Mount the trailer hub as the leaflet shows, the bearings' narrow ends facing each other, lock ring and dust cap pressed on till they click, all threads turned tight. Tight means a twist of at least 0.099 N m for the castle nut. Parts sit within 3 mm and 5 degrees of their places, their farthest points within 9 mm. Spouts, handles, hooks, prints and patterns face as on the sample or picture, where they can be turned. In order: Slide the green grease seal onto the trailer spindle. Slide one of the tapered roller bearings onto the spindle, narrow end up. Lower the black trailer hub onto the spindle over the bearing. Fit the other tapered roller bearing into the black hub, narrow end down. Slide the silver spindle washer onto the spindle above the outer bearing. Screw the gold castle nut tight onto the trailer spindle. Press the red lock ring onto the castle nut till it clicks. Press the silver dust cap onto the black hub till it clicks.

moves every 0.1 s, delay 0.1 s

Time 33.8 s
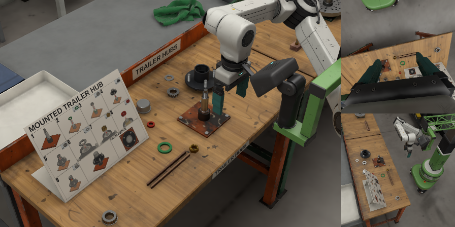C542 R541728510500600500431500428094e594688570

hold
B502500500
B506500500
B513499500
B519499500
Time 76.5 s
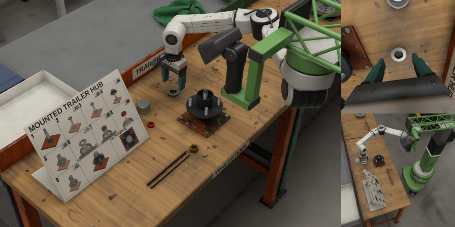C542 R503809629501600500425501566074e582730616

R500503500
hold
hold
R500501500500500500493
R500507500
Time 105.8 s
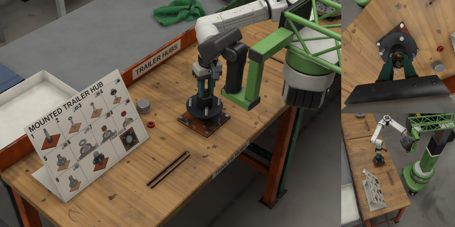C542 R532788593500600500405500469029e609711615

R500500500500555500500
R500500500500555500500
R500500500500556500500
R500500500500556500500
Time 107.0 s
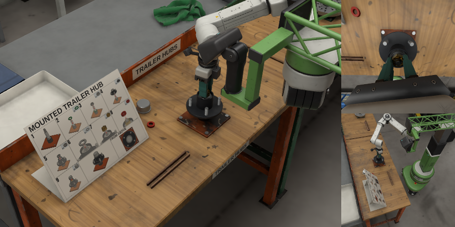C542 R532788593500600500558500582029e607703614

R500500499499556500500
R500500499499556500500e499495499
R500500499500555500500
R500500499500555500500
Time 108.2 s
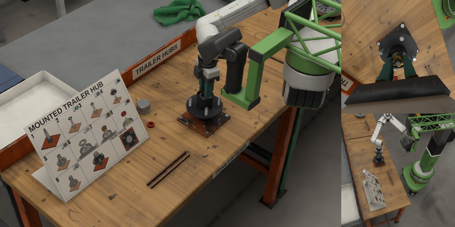C542 R532788593500600500542500409029e604693611

hold
R500500499500499500513
hold
hold
hold
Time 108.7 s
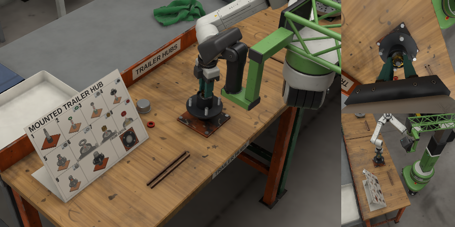C542 R532788593500600500542500409029e604693611

hold
hold
R500499500500488500500
R500499500500466500500
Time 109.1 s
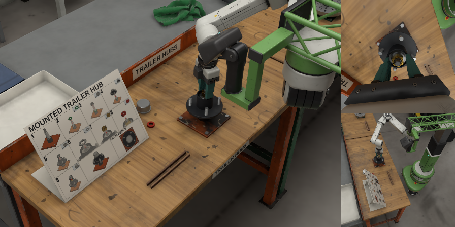C542 R532788592500600500544500410042e604693612

R500500501500450500500
R500500500500445500500
R500499500500444500500
R500500500500444500500
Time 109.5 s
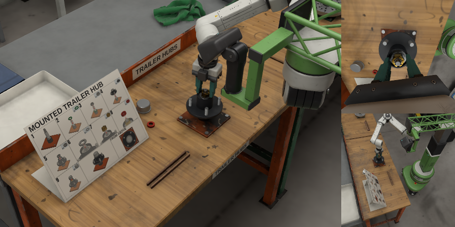C542 R532788593500600500593500462042e605697613

R500500500500444500500
R500500500500444500500
R500500500500444500500
R500499500500445500500
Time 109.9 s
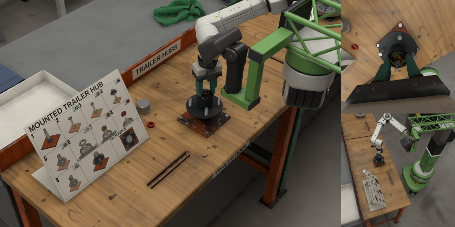C542 R532788593500600500590500544042e606701614

R500499500500445500500
R500500500500444500500
R500500500500444500500
R500500500500444500500
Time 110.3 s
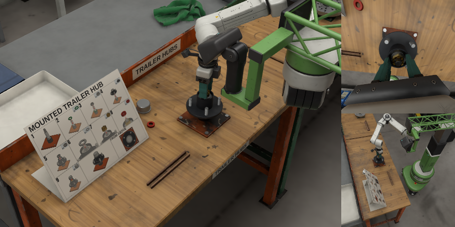C542 R532788593500600500528500596042e607704614

R500500500500444500500
R500500500500445500500
R500499500500445500500
R500499499500444500500
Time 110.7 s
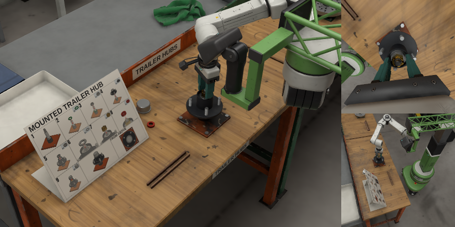C542 R532788593500600500448500585042e608707615

R500500499500444500500
R501500500500444500500
R501500500500444500500
R500500500500444500500
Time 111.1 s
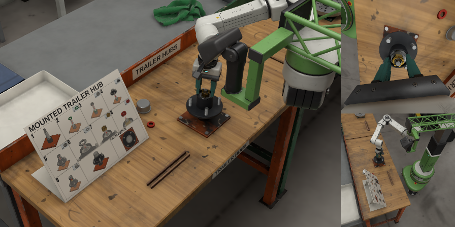C542 R532788593500600500402500518042e609709615

R499500500500445500500
R500499500500445500500
R500499500500450500500
R500500500500459500500
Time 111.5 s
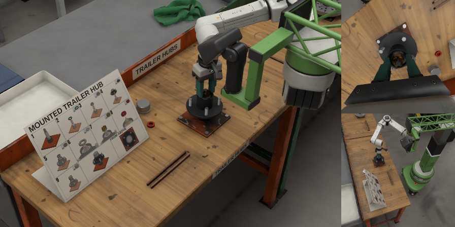C542 R532788593500600500419500441042e609712616

R500500500500473500500
R500500499500488500500
hold
hold
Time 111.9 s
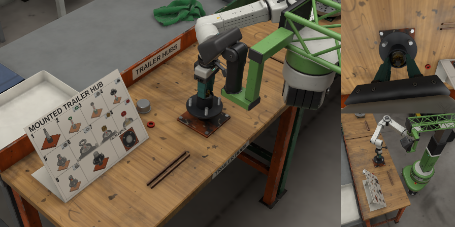C542 R532788593500600500443500418042e610713616

R501499500
R501499500500501500481
hold
R500500500
hold
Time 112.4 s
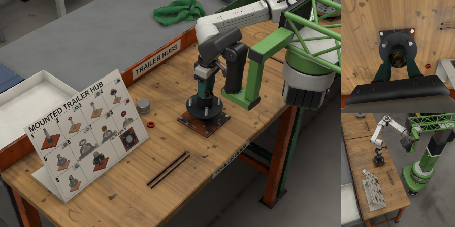C542 R532788593500600500442500418041e610712616

hold
hold
R500500500500512500500
R500500500500534500500
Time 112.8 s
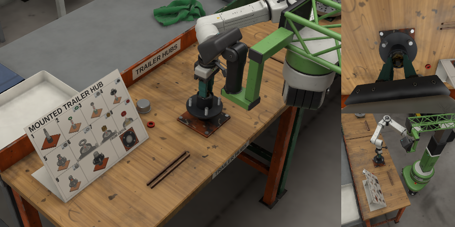C542 R532788593500600500442500418029e610712616

R500500500500550500500
R500500500500555500500
R500500500500556500500
R500500500500556500500
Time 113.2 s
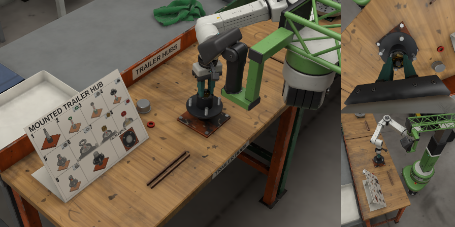C542 R532788593500600500405500469029e609711615

R500500500500555500500
R500500500500555500500
R500500500500556500500
R500500500500556500500
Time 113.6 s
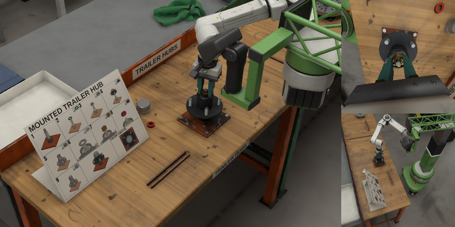C542 R532788593500600500413500549029e609709615

R500500500500556500500e500499500
R500500500500556500500
R500500500500556500500
R501500500500555500500
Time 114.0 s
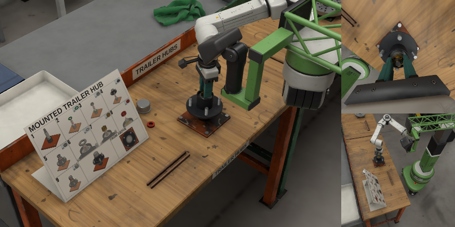C542 R532788593500600500479500598029e608707615

R501500500500555501500
R501500500500556500500
R500500500500556500500
R500500499500556500500
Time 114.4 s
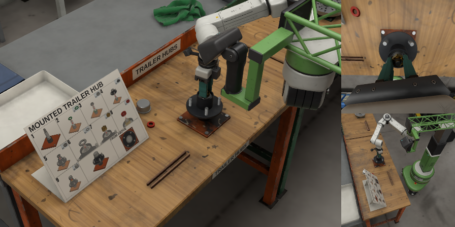C542 R532788593500600500558500582029e607705614

R500500499500556500500
R500500499500555500500
R500500499500555500500
R500500499500556500500
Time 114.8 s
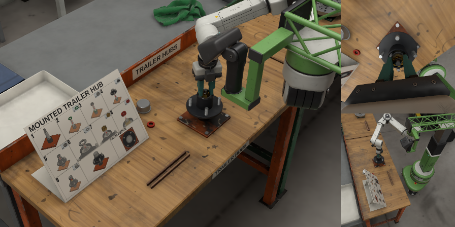C542 R532788593500600500599500512029e606701614

R500500499500556500500
R500500499500556500500
R500500499500550500500
R500500499500540500500
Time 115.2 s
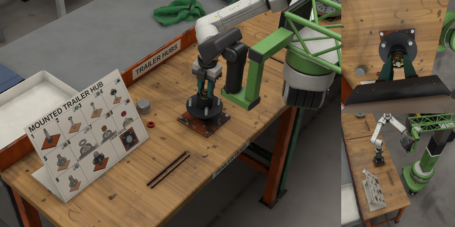C542 R532788593500600500575500434029e605697613

R500500500500526500500
R500500500500512500500
hold
hold
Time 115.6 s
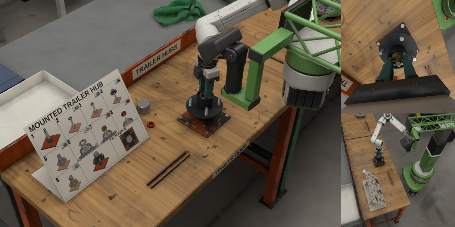C542 R532788593500600500542500409029e604695612

R500500499500500501513
hold
hold
hold
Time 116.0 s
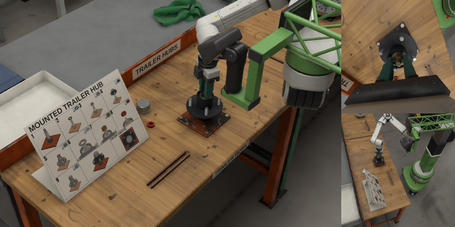C542 R532788593500600500542500409029e605695612

hold
hold
R500499500500496500500
R500499500500477500500
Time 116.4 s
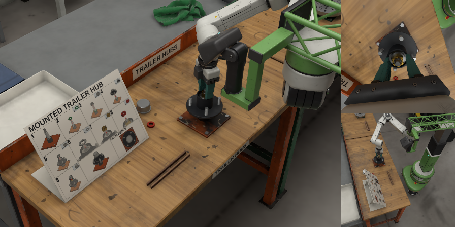C542 R532788592500600500542500409042e604695612

R500500500500456500500
R500500500500446500500
R500500500500444500500
R500500500501444500500
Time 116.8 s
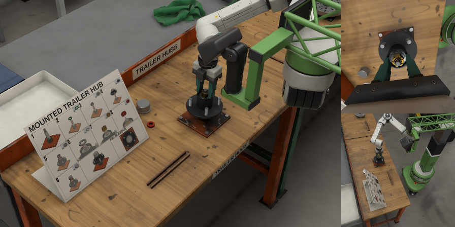C542 R532788592500600500583500444042e606698613

R500500500501445500500
R500500500500445500500
R500499501500444500500
R500499500500444500500
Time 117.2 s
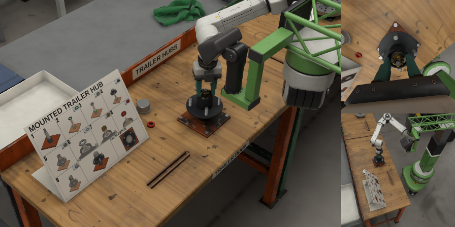C542 R532788593500600500597500524042e607701614

R501500500500444500500
R500500500500444500500
R500500500500445500500
R500500500500445500500
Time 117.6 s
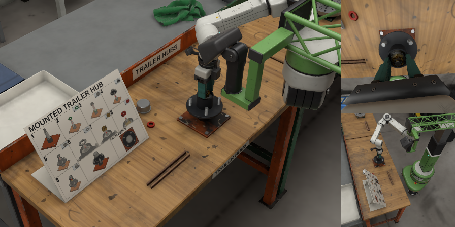C542 R532788593500600500547500588042e608705615

R500499500500444500500
R500499500500444500500
R500500500500444501500
R500500500500444501500
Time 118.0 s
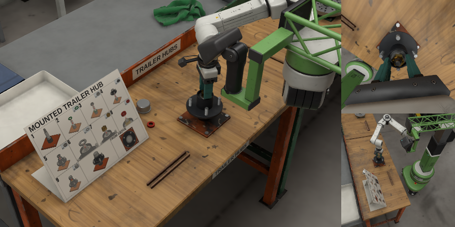C542 R532788593500600500466500594042e608708615

R500500499500445500500
R500500499500445500500
R500500500500444500500
R500499500501444500500
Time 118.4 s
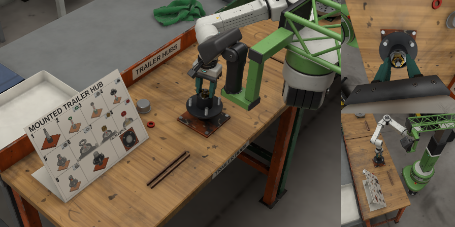C542 R532788593500600500408500539042e609710615

R500499500501444500500
R500500500500444500500
R500500500500446500500
R500500500500455500500
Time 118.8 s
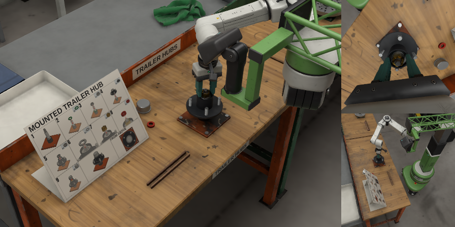C542 R532788593500600500410500457042e609712616

R501500499500466500500
R501500500500481500500
R500499500
hold
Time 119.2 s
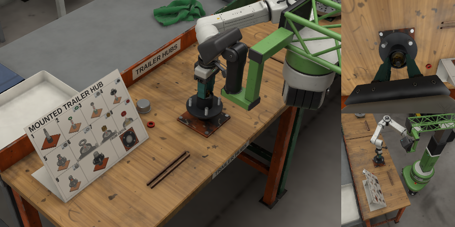C542 R532788593500600500442500418042e610713616

hold
R500500500500500500481
hold
hold
hold
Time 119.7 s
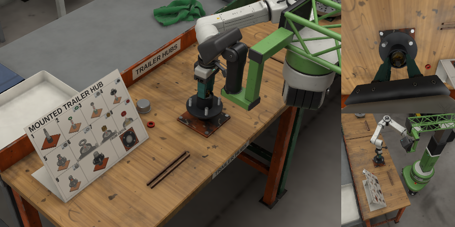C542 R532788593500600500443500418042e610713616

hold
hold
R500500500500504500500
R500500500500523500500
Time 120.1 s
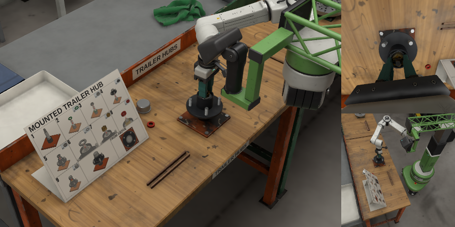C542 R532788593500600500443500418029e610713616

R500500500500544500500
R500500499500554500500
R500500499500555500500
R500500499500555500500
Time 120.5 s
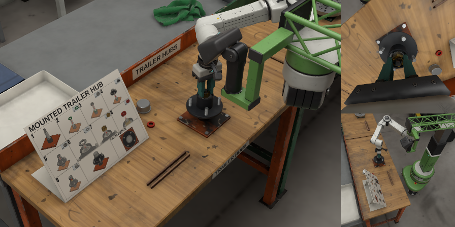C542 R532788593500600500409500460029e609712616

R500500499500556500500
R500500499499556500500
R500500499499556500500
R500500500500555500500
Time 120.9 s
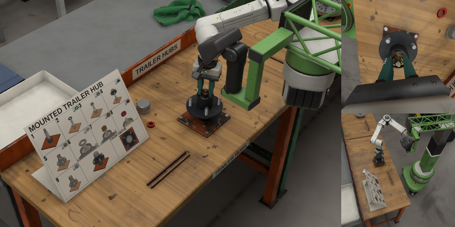C542 R532788593500600500409500541029e609710615

R500500500500555500500
R500500499500556500500
R500500499500556500500
R500500500500556500500
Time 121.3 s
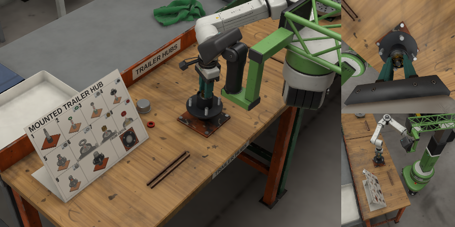C542 R532788593500600500468500595029e608707615

R500500500500556500500
R500500500500556500500
R500500500500556500500e501497500
R500500500500555500500
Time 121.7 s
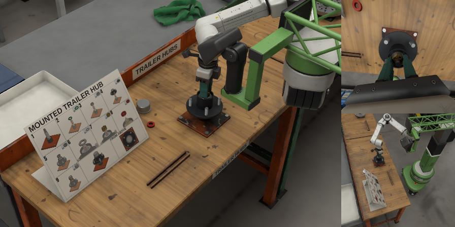C542 R532788593500600500549500587029e607704614

R500500500500555500500
R500500500500556500500
R500500500500556500500
R500500500500556500500
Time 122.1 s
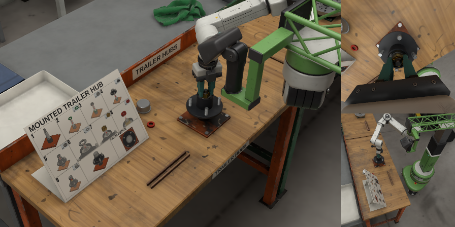C542 R532789593500600500597500522029e607702614

R500500500500556500500
R500500500500556500500
R500500500500554500500
R500500500500545500500
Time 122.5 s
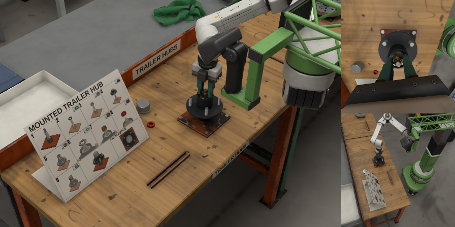C542 R532789593500600500582500443029e605698613

R500500500500500500500
hold
hold
hold
